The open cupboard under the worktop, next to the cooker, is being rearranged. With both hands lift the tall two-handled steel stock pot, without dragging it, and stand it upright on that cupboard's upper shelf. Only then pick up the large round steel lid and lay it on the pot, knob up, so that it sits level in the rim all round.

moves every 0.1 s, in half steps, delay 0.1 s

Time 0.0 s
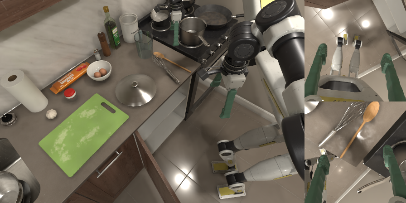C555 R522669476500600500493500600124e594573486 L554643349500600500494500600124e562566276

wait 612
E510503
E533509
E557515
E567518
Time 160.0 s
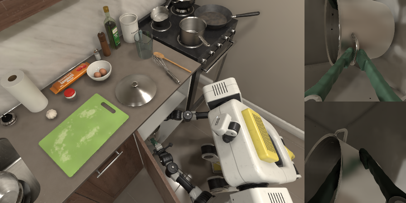C555 R479865462414545526549556566019e622822439 L482860402457548577522588458007e563820285

R527476414492488511500 L548490413503488498500e577532429
R528474415491488512500 L550488414503488496500
R531472416492488514500 L551484416501486497500
R532468418491486512500 L553482419501486497500
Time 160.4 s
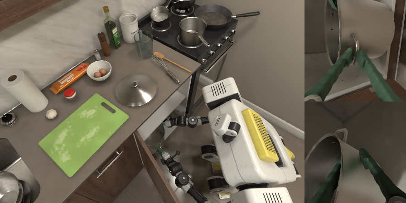C555 R486863443412544519544556571019e630821432 L493858384451547573525588460007e579827269

R533468420492486509500 L554480421503486496500
R533464420492486511500 L557478422503484496500
R535462420491486512500 L561476424503484498500
R537458424491484512500 L563472428503484498500
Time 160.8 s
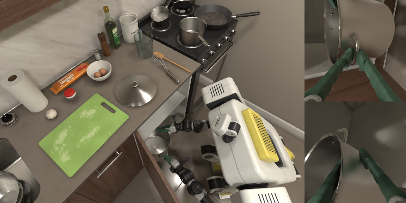C555 R493859425411544511537556575019e638818425 L506854367444548568529588462007e597828255

R537456427490484510500 L562468431501484497500
R538454428490484510500 L564464434501484497500
R538450428490484510500 L565462436503482498500
R539444430490482510500 L567458439503482498500
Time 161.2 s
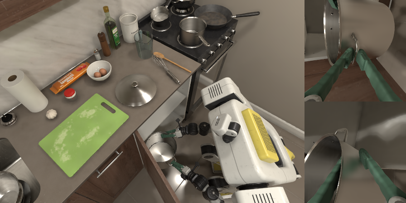C555 R502852409410544501528556578019e647813421 L521847353437548562532588465007e616825245

R539438434490482510500 L568452446503482496500
R535432439490480510500 L566444454503478496500
R528430448490478510500 L560442464503478498500
R516450468492486509500 L536462478502484499500
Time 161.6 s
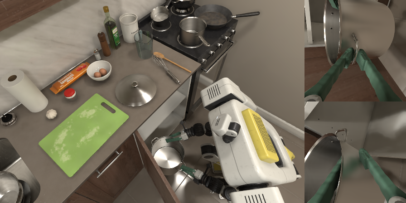C555 R510842396411544488517556581019e655807421 L536837342430548553537588470006e641817245

R501474490492496509500
hold
hold
hold
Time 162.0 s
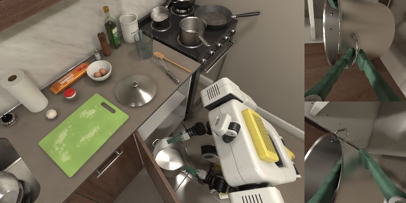C555 R512839393411543485513556582018e656806423 L539834340428548550538588471003e651814250

hold
hold
hold
hold
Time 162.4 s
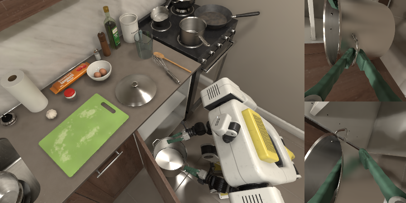C555 R512838393411543485513556582018e656806423 L539834341428548550538588471003e651814250

hold
hold
hold
hold
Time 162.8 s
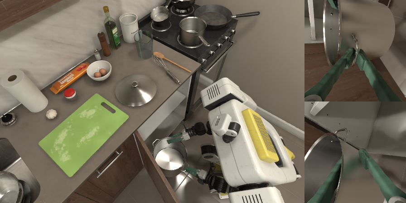C555 R512838393411544485513556582018e656806423 L539834341428548550538588471002e651814250

hold
R498484501 L500494496e510494506
R499478503e501490527 L500486496e517488513
R499468503e501484527 L500476496503496498500e520480519
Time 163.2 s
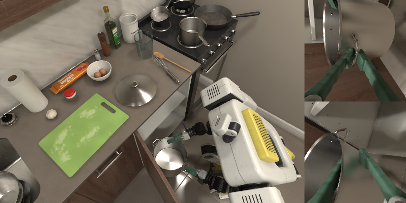C555 R512838393411544485513556582018e657805423 L539834340428548550538588471002e651813250

R498456501e502478524 L500466496e522474522
R498444501e501474522 L500454496e522468527
R497436502e503472521 L500446496e524466530
R497432502e503470521 L498444497e521466529
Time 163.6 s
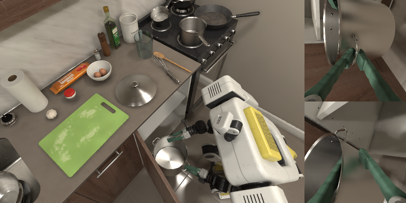C555 R512830393412544485514556582018e657802423 L539826340428548551538588471002e655808254

R497438502e502468524 L497450495e514466520
R497440502e501468527 L497450495e512464516
R497444502e502466531 L500454496e510464513
R497444502e502466531 L500454496e509462511
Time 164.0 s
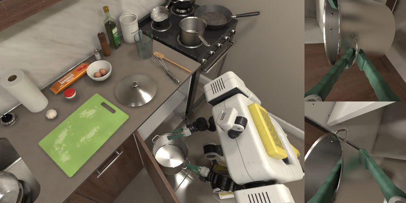C555 R512820393412544485514556582018e657796421 L539815340428548551538588471002e657801258

R497444502e502464531 L500454496e508462509
R497442502e502462529 L498452497e508460509
R497442502490502510500e502460529 L498452497503496501500e507460508
R497444502e503460530 L500456496e505460504
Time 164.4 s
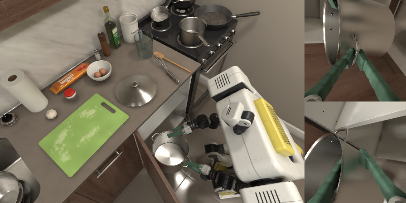C555 R512809393411543485513556582018e657786422 L539804340428547550537588471002e658791259

R497446502e501462527 L500456496503496498500e505460504
R497446502e501460522 L500454496e503460505
R497446502e502460524 L500454496e502460503
R497448504e503460526 L500458496e504460503
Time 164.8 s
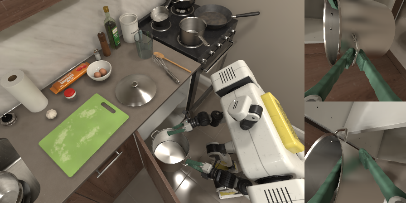C555 R512800392411543485513556582018e656781422 L539796340428547550537588471002e658785259

R497450504e504460523 L500460496e503460501
R497450502e504460523 L500460496e503460501
R497448502e502460524 L500456496e505460504
R497446502e503460521 L500456496e503460505
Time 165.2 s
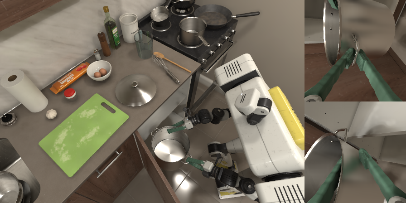C555 R512792393411543485513556582018e656773423 L539787340428547551537588471002e657776258

R498448501e503460521 L500458496e504460503
R498456501e504460523 L500466496e503460501
R499466503491500508500e504462523 L500474496e503462498
R499476503e502476520 L501484497e506476503
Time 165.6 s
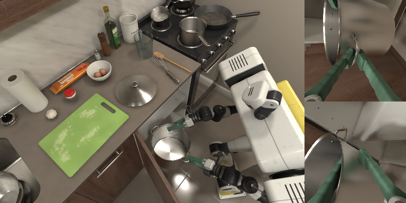C555 R512784393411543485513556582018e656765423 L539780340428547551537588471002e657768258

L502494495503496496500e506492506
hold
hold
R480462525487506510500 L482474513504498500500
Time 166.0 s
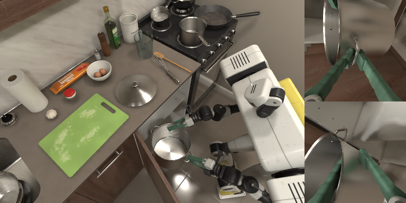C555 R512784393411544485513556582018e656762423 L539779340428548550538588470002e657765257

R461440549485512511500 L464452530507502501500
R451432564486516512500 L450448542504504500500
R452442570486516512500 L448454546503504498500
R449452577488516511500 L446464551503504498500
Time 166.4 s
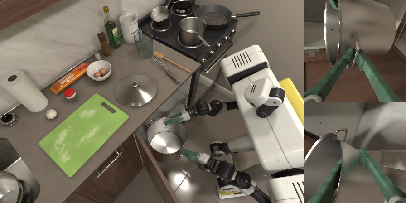C555 R505776402411544488517557580018e650765427 L530771349430547554535588470002e647770264

R447466581488516511500 L441476554503502498500
R443478583490514510500 L438488553503502498500
R445484582490514510500 L438492553503502498500
R445486582490514510500 L437494551503502498500
